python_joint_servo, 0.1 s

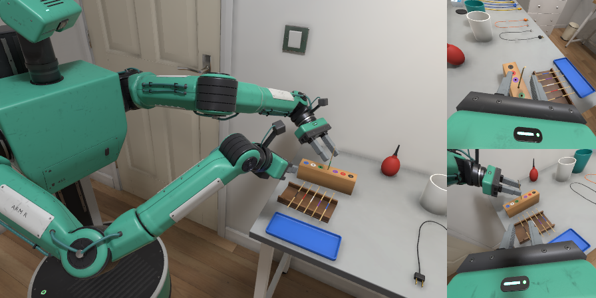R joints 69 -10 -55 71 -118 58 -9, 644 309 961, 23 82 -52, 96 -27 1, 30. L joints 106 -7 112 95 134 88 -113, 697 510 913, 82 -26 -50, -30 -95 0, 40. Torso joints 488. Camera 896 -322 1441, -50 67 -55, 79 61 2
right.servo_j([1.203, -0.175, -0.956, 1.247, -2.055, 1.019, -0.158])
right.gripper.move(0.030)
left.servo_j([1.842, -0.119, 1.957, 1.661, 2.340, 1.536, -1.975])
left.gripper.move(0.040)
torso.move(0.488)

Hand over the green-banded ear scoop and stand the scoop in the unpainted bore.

right.servo_j([1.203, -0.175, -0.956, 1.248, -2.056, 1.019, -0.157])
left.servo_j([1.867, -0.114, 1.929, 1.712, 2.312, 1.588, -1.990])
left.gripper.move(0.060)
